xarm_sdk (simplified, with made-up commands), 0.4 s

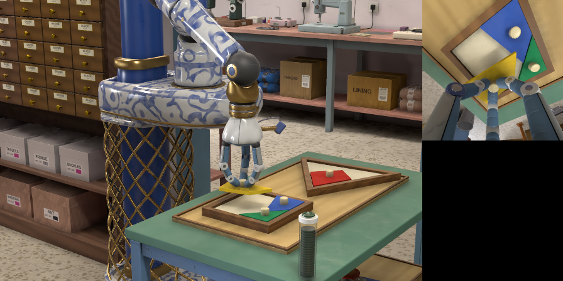R 473 -347 84, -1 -1 -100, 44 -90 0, 12, tips 0 -13 145, 14 8 146, -11 7 146. Base. Camera 1363 -1556 578, -61 75 -26, 78 63 -1
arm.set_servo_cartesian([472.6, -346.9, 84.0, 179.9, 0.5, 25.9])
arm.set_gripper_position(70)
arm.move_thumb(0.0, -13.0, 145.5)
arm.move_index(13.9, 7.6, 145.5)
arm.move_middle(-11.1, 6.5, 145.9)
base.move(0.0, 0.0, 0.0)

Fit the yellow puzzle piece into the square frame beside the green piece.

arm.set_servo_cartesian([473.8, -378.4, 74.4, 179.2, 0.4, 14.7])
arm.set_gripper_position(1)
arm.move_thumb(0.0, 1.8, 137.5)
arm.move_index(-6.0, -3.4, 132.7)
arm.move_middle(8.8, -4.5, 133.0)
base.move(-0.1, 0.0, 0.0)
